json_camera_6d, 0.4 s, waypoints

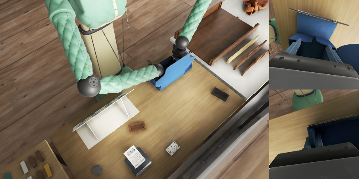R 108 -89 1557, -19 18 97, 80 -54 26, 9. L 325 -208 1540, 6 50 86, 59 68 -43, 86. Base. Camera 1333, -5 -50 -87
{"right": {"position": [0.108, -0.089, 1.557], "rotation": [-0.564, -0.824, 0.047, 0.805, -0.536, 0.255], "gripper": 0.009}, "left": {"position": [0.325, -0.208, 1.540], "rotation": [0.802, -0.541, 0.255, 0.595, 0.677, -0.433], "gripper": 0.086}, "base": [0.000, 0.000, 0.000]}

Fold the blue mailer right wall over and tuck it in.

{"right": {"position": [0.103, -0.082, 1.574], "rotation": [-0.554, -0.832, -0.022, 0.800, -0.540, 0.262], "gripper": 0.019}, "left": {"position": [0.325, -0.205, 1.549], "rotation": [0.802, -0.535, 0.264, 0.595, 0.679, -0.431], "gripper": 0.088}, "base": [0.000, 0.000, 0.000]}
